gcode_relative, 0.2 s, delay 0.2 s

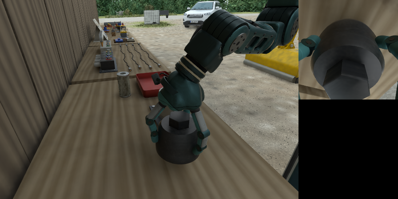R 189 439 89, 0 0 -100, -68 -73 0, 96, tips 0 -57 152, 48 28 152, -48 28 153. Base. Camera 13 728 364, 60 -65 -47, -74 -67 -3

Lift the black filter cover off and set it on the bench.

G91 G1 X-0.3 Y-0.4 Z-12.1 A0.0 B0.0 C0.0 S80.8
M100 (index) 0.0 0.0 1.0
